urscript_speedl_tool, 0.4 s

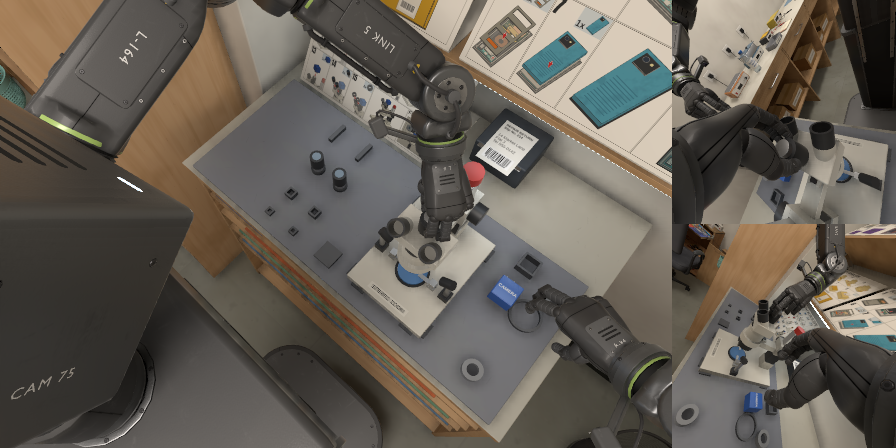R 247 614 129, -11 97 23, -41 -26 87, 45, tips 12 11 104, 20 68 105, 5 68 105, -8 34 55, -18 33 50. L 110 628 294, 0 100 3, -18 -3 98, 26, tips 14 -19 105, 21 -57 106, 5 -59 106, -9 -36 47, -19 -35 42. Base. Camera 883, -4 91 42, 100 5 0

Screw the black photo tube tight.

speedl(in_tool([0.000, 0.000, 0.000, 0.00, 0.00, 0.00]), a=5) # right
rq_move(114) # right
set_thumb([0.000, 0.000, 0.000]) # right
set_index([0.000, 0.000, 0.000]) # right
set_middle([0.000, 0.000, 0.000]) # right
set_ring([0.000, 0.000, 0.000]) # right
set_little([0.000, 0.000, 0.000]) # right
speedl(in_tool([0.000, -0.003, 0.001, 0.01, 0.01, -1.60]), a=5) # left
rq_move(153) # left
set_thumb([0.000, 0.012, 0.001]) # left
set_index([0.001, -0.012, 0.001]) # left
set_middle([0.000, -0.012, 0.001]) # left
set_ring([0.000, 0.000, 0.000]) # left
set_little([0.000, 0.000, 0.000]) # left
set_base([0.000, 0.000, 0.000])
